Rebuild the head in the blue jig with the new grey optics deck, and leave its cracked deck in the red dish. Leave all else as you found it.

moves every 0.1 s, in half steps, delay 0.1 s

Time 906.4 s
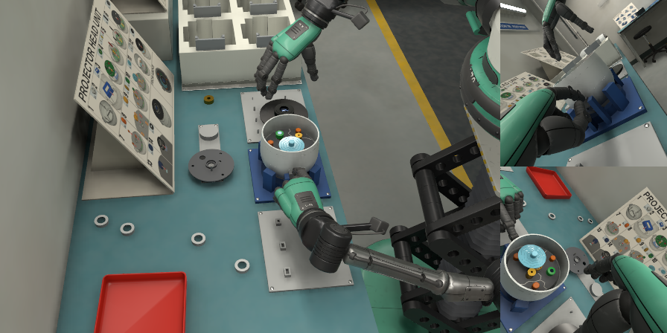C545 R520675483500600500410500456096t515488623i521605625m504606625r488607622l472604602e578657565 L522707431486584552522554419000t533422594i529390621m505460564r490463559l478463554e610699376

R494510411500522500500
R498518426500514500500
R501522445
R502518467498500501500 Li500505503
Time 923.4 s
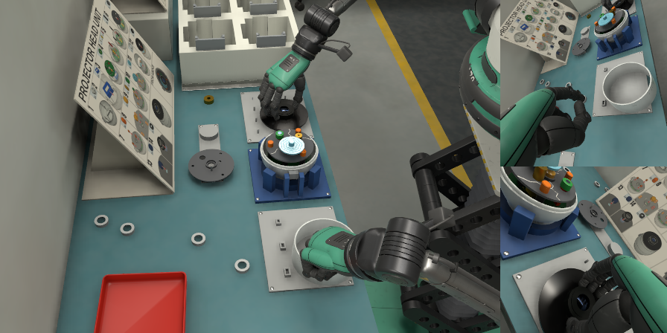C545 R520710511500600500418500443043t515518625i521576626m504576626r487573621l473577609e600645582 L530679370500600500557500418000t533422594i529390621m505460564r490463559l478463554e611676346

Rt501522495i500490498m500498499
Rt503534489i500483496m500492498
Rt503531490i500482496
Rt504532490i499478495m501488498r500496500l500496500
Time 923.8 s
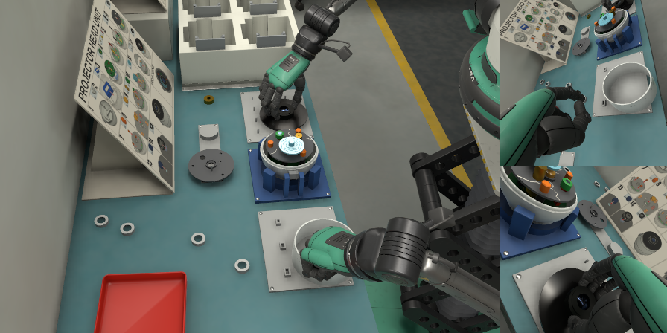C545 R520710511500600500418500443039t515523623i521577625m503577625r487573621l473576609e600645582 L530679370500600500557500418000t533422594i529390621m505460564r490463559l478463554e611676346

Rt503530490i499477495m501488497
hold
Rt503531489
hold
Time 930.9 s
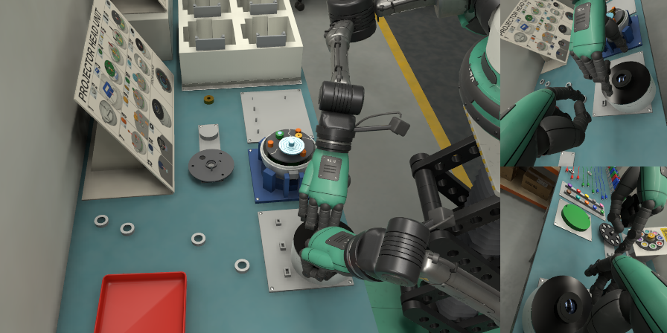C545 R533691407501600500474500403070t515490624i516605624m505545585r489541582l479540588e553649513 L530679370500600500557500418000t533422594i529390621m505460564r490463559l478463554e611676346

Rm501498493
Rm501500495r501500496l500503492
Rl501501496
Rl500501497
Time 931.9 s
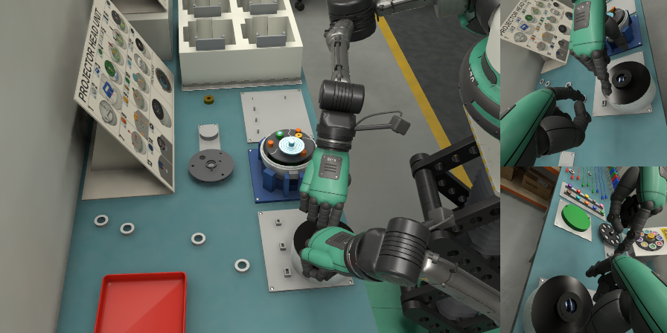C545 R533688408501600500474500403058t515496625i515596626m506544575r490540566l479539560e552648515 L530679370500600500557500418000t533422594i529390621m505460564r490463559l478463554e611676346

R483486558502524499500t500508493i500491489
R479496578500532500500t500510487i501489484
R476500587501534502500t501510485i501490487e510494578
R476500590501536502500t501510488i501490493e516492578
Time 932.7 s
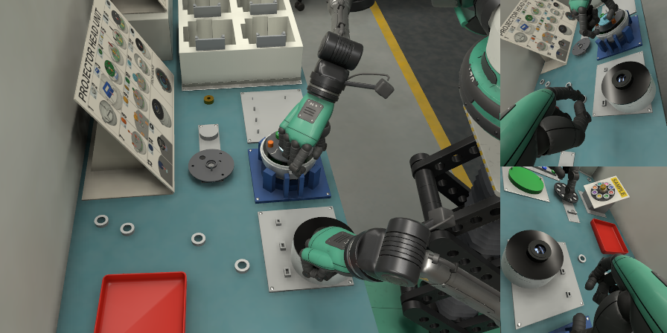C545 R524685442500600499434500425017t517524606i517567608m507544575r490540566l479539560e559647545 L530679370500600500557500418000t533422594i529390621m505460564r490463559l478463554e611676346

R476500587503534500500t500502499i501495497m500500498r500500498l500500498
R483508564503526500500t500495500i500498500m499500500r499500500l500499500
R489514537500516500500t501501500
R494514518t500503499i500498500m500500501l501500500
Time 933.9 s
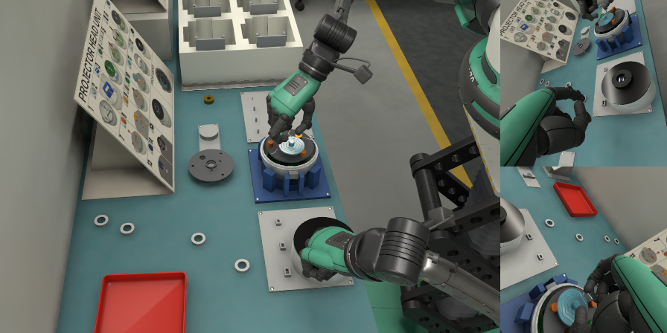C545 R519688459500600500418500443010t517529606i517565608m506544574r490540566l479539560e565648555 L530679370500600500557500418000t533422594i529390621m505460564r490463559l478463554e611676346

R501526502e503504503
R501524502
R500514500
hold
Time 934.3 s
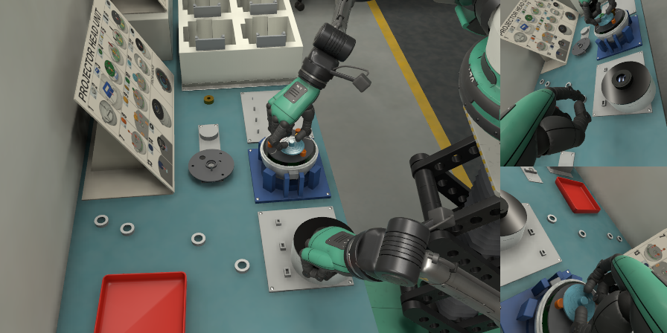C545 R519693460500600500418500443010t517529606i517565608m506544574r490540566l479539560e566649555 L530679370500600500557500418000t533422594i529390621m505460564r490463559l478463554e611676346

hold
Rt500501500i500498500
Rt500505500i501495500
hold
Ri501495500
Ri500495500
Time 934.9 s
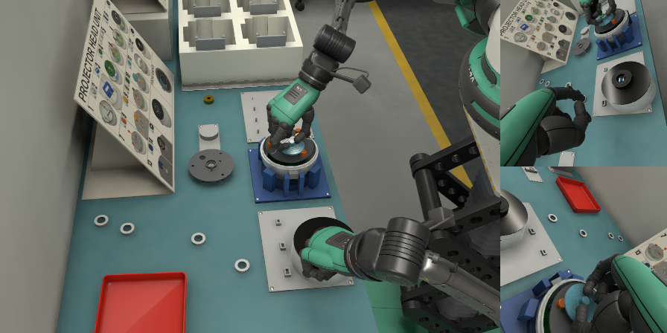C545 R519693460500600500418500443004t517533606i518561608m506544574r490540566l479539560e566649555 L530679370500600500557500418000t533422594i529390621m505460564r490463559l478463554e611676346

Rt500501500i500495500
Rt500498499i500499499
Rt501501498i501498498m500500498r500500499l500500499
Rt501502498i501498498m500500497r500500497l500500497
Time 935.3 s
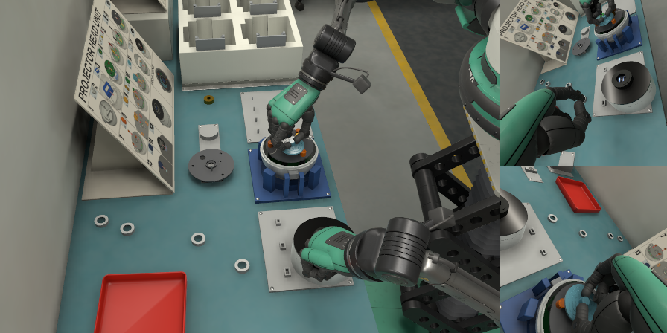C545 R519693460500600500418500443003t517533606i518558608m506544574r490540566l479539560e566649555 L530679370500600500557500418000t533422594i529390621m505460564r490463559l478463554e611676346

R501492502t500504499i500496499m500500497l501500497
R501482502m500500497r500500497
R500478500t500503499i501495498m500500497r500500497l501501498
R500478500t500504499m500500497l500500498
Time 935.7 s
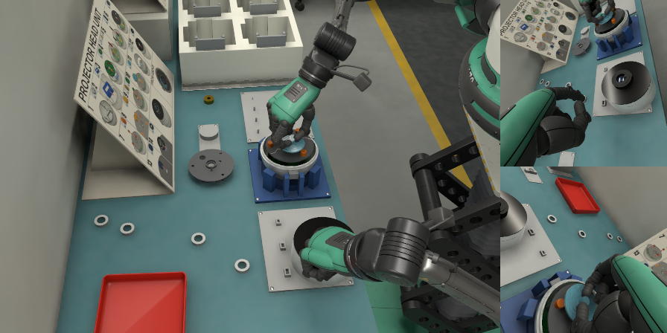C545 R519690460500600500418500443001t518534606i518557608m506544570r490540562l479539557e565648555 L530679370500600500557500418000t533422594i529390621m505460564r490463559l478463554e611676346

R500484500i501495497m500500497r500500497l500500498
R500492500t500505498m500500497r500500497l500500498
Rm500500497l500501498
hold
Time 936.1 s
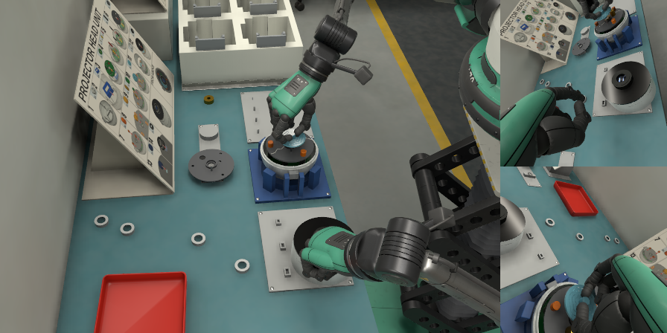C545 R519688460500600500418500443001t517534606i519557608m506544567r490540559l479540554e565647555 L530679370500600500557500418000t533422594i529390621m505460564r490463559l478463554e611676346

R501500502m500500497r500501498l500501498
R498496517
R494492536
R490494563m500501499r500501499l500501499
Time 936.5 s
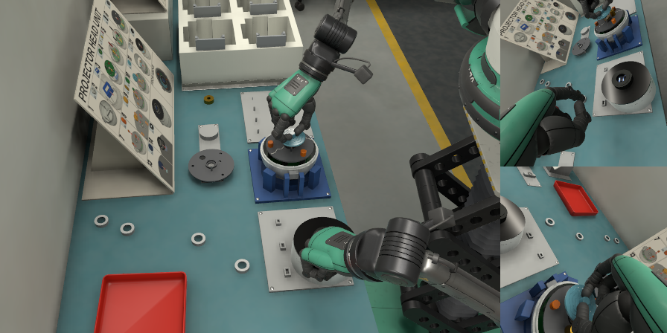C545 R519687462500600500418500443001t517534606i518557608m506544563r490541557l478541552e567647558 L530679370500600500557500418000t533422594i529390621m505460564r490463559l478463554e611676346

R486498587
R484500599
R485500604r499502499e561480558
R484500602e562478553
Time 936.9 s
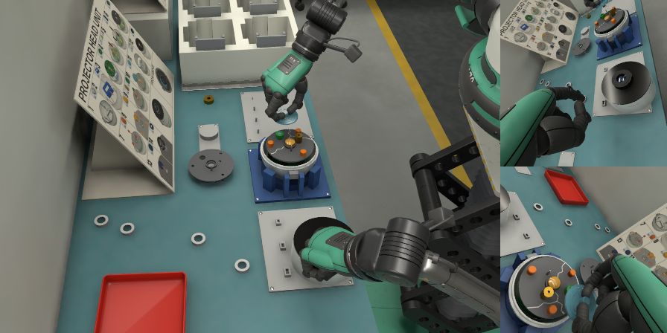C545 R516687481500600499418500443001t517534606i518557608m506545563r490542556l478542551e579644571 L530679370500600500557500418000t533422594i529390621m505460564r490463559l478463554e611676346

R484498602
R484500602
R485500604
R484502602
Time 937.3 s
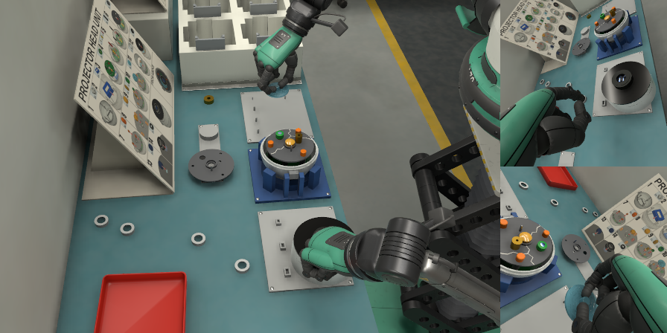C545 R512687504500600499418500442001t517534606i518557608m506545563r490543556l478542551e593641580 L530679370500600500557500418000t533422594i529390621m505460564r490463559l478463554e611676346

R482506601502502499500
R487532581
R490564557
R496586532
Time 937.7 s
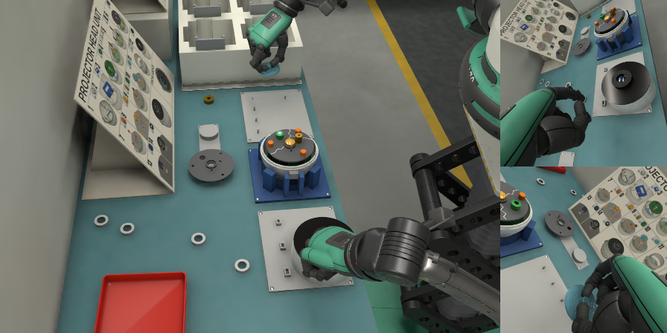C545 R509692523501600500418500443001t517534606i518557608m506545563r490543556l478542551e600641583 L530679370500600500557500418000t533422594i529390621m505460564r490463559l478463554e611676346

R499588511
R502572499e495512497
R502550499
R500532500
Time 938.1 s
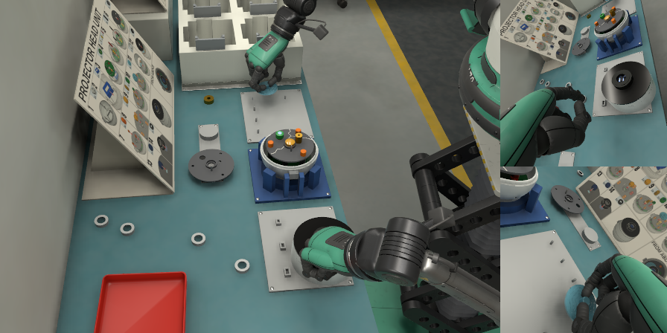C545 R509709526501600500418501443001t517534606i518557608m506545563r490543556l478542551e599644582 L530679370500600500557500418000t533422594i529390621m505460564r490463559l478463554e611676346

R502524499
R502514499
Rt501503499i501495498
hold
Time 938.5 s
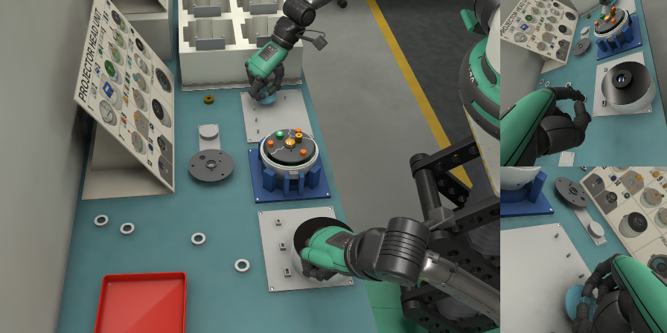C545 R509713526500600500418500443001t517534606i518557608m506545563r490543556l478542551e598645581 L530679370500600500557500418000t533422594i529390621m505460564r490463559l478463554e611676346

hold
Rt500502499i500497498
Rt500501500i500499500
Rt500499500i500501500
Rt500498500i500502500
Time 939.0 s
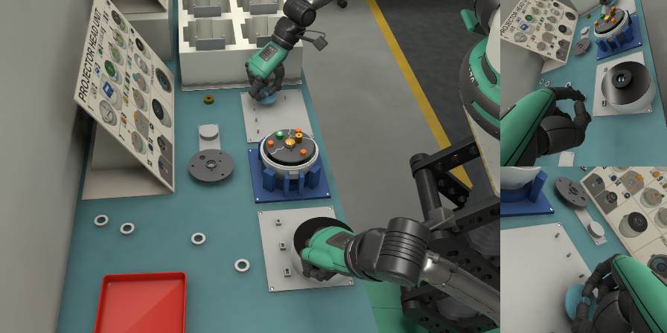C545 R509713526500600500418500443002t518534606i518557608m506545563r490543556l478542551e598645581 L530679370500600500557500418000t533422594i529390621m505460564r490463559l478463554e611676346

Rt500497500i500503500
R500502500t500497501i500504501
Rt499493502i498509501m500499503r500498502l500499502
Rt499492502i498510501m500499507r500499504l500499503
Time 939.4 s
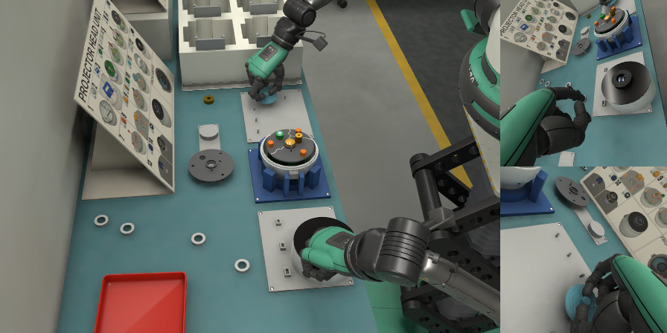C545 R509713526500600500418500443006t518531606i519560607m506545563r490543556l478542551e598645581 L530679370500600500557500418000t533422594i529390621m505460564r490463559l478463554e611676346

Rt499493501i498509500m500499509r500498507l501498506
Rt500495500l501499504
R500494500t500498500m500500505r500499506l501498506
R501472502t500501499i500499500l501499503
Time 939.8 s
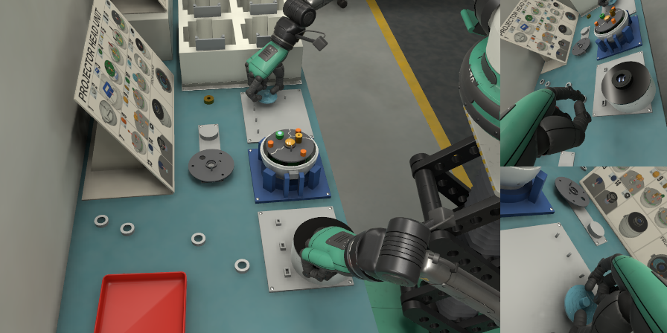C545 R509713526501600500418500443017t517524606i517569607m506543572r490541563l478540556e598645581 L530679370500600500557500418000t533422594i529390621m505460564r490463559l478463554e611676346

R500442500t500505499i500495499m500500499r500500501l501500501
R500414500t500506499i501494499m500500497r500500497l501500497
R502406490500496500500t500502501i500498501m500500501r500500501l500500501
R509418464500492500500t500500501i500500501m500500502l500500501
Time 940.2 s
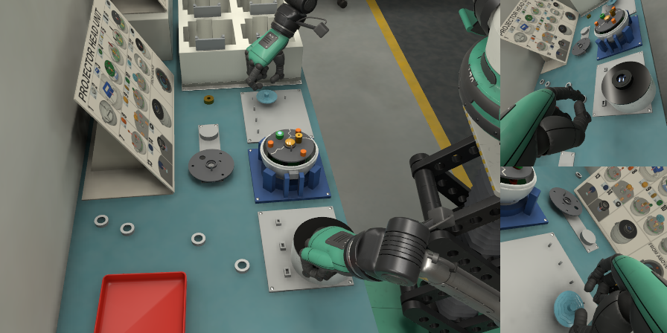C545 R509699526500600500418500443011t517528606i518565606m506543571r490540563l479539557e600641583 L530679370500600500557500418000t533422594i529390621m505460564r490463559l478463554e611676346

R517442436500486500500t500497501i500501501m500500503l500500502
R521472412500482500500t501500500i500501500
R523492400500478500500e458506480
R527500395500478500500t500501500e451508476
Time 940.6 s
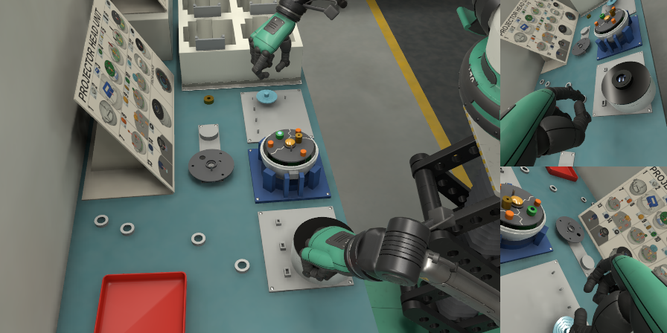C545 R513689510500600500425500434012t517527607i518566608m506543574r490540566l479539559e593641580 L530679370500600500557500418000t533422594i529390621m505460564r490463559l478463554e611676346

R527500395500478500500e447512471
R527500395499478498500e445516465
R527498395499478498500e443514459
R526500397498478501500e443512454
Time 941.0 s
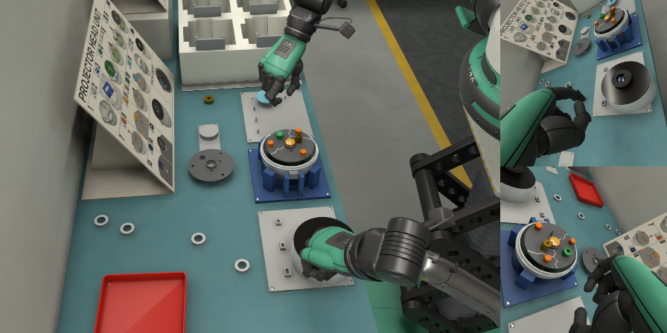C545 R518689487501600500437501422012t517528607i518566608m506543574r490540566l479539559e581644572 L530679370500600500557500418000t533422594i529390621m505460564r490463559l478463554e611676346

R523500406498480501500
R520498424500484500500
R515500449500488500500
R506500476
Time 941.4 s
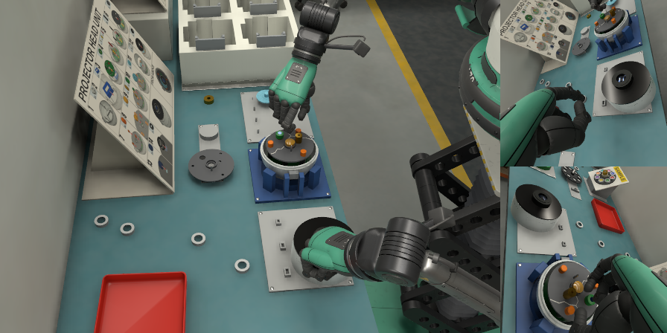C545 R523689468500600501449501414012t517528607i518566608m506543574r490540566l479539559e572646564 L530679370500600500557500418000t533422594i529390621m505460564r490463559l478463554e611676346

hold
hold
hold
R500510500
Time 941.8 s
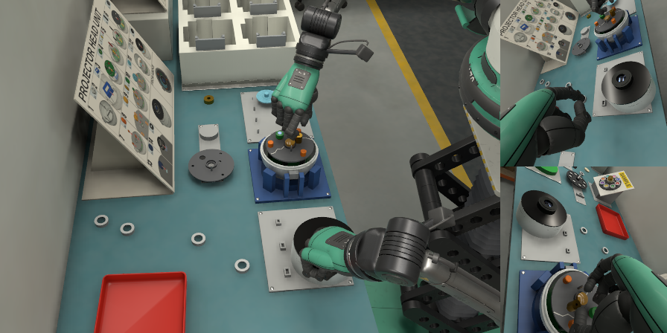C545 R523689467500600500450500413012t517528607i518566608m506543574r490540566l479539559e572646563 L530679370500600500557500418000t533422594i529390621m505460564r490463559l478463554e611676346

R500520500
R500524500
R500522500
hold
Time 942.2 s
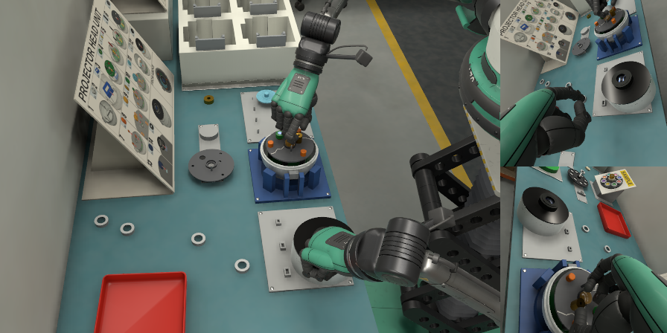C545 R523693467500600500450500413012t517528607i518566608m506543574r490540566l479539559e572648563 L530679370500600500557500418000t533422594i529390621m505460564r490463559l478463554e611676346

R501504502
hold
R500500500
Rt500503500i500497500
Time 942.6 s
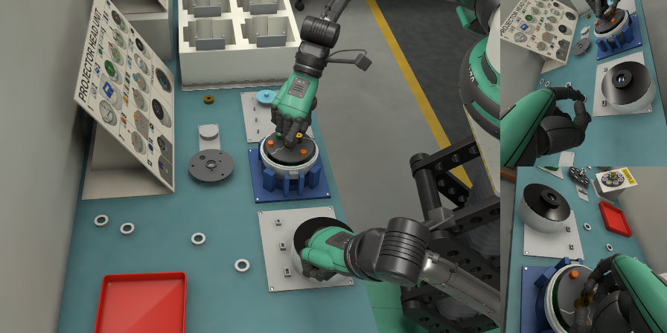C545 R523694467500600500450500413012t517528607i518566608m506543574r490540566l479539559e572648563 L530679370500600500557500418000t533422594i529390621m505460564r490463559l478463554e611676346

Rt500505500i500495500
hold
Ri500495500
Ri500495500
Ri500495500
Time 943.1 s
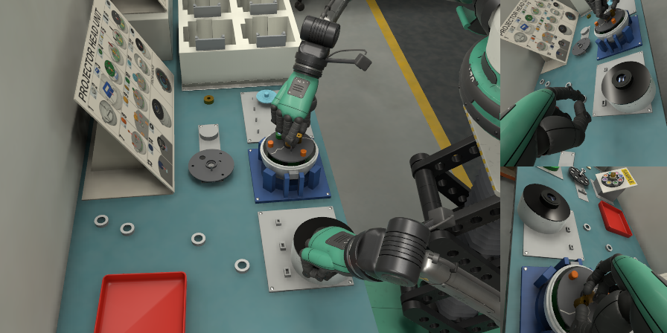C545 R523694467500600500450500413005t517532607i518561608m506543574r490540566l479539559e572648563 L530679370500600500557500418000t533422594i529390621m505460564r490463559l478463554e611676346

Rt500497500i500495500
Rt500499499i500499499
Rt501503498i501498498m500500499r500500499l500500499
Rt501506497i501496497m500500497r500500497l501500497
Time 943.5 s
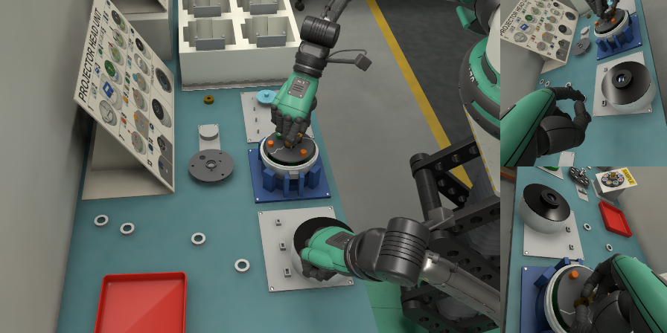C545 R523694467500600500450500413004t517531606i518557608m506543574r490540566l479539559e572648563 L530679370500600500557500418000t533422594i529390621m505460564r490463559l478463554e611676346

R500498500t500503499i500498499
R500490500t500502500i501496499m500500497r500500497
R500482500i501496498m500500497r500500497l500500497
R500478500t500503499i501495498m500500497
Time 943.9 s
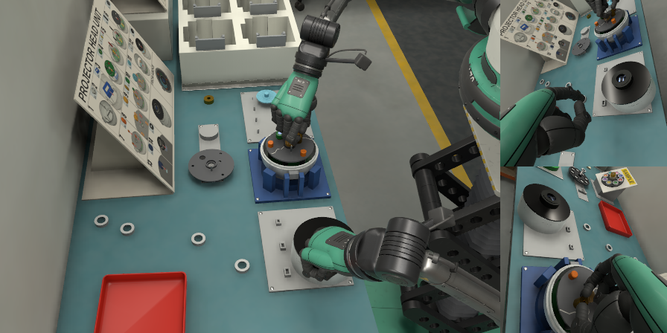C545 R523693467500600500450500413002t518533606i519557608m506543571r490540563l479539557e572648563 L530679370500600500557500418000t533422594i529390621m505460564r490463559l478463554e611676346

R500480500m500500497r500500497
R500488500m500500497r500501497l500501498
Rt500504498m500500497
R502498499m500500497r500501498
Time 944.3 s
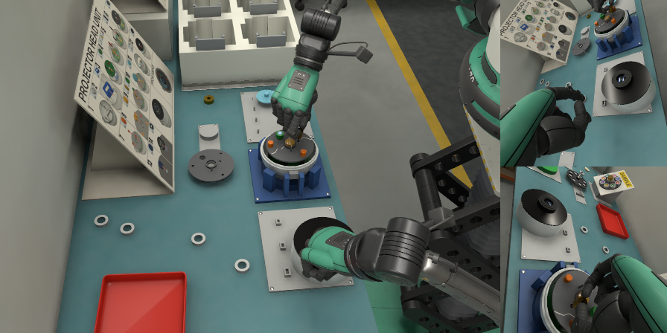C545 R523690467500600500450500413002t518533607i519557608m507543567r490541559l479540553e572647563 L530679370500600500557500418000t533422594i529390621m505460564r490463559l478463554e611676346

Ri501495498m500501498r500501498l500501499
Rm500501498
Rt500505497r500501499l500501499
R498496510500502500500m500501498r500501499l500501499 L500498513
